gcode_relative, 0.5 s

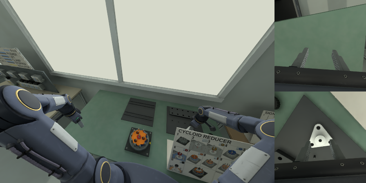R 519 -315 59, 0 0 -100, -72 70 0, 48. L 278 499 182, 0 0 -100, 26 97 0, 60. Base. Camera 55 22 763, 73 19 -65, 25 -97 0

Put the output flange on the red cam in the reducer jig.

T1 G91 G1 X0.6 Y1.1 Z-19.1
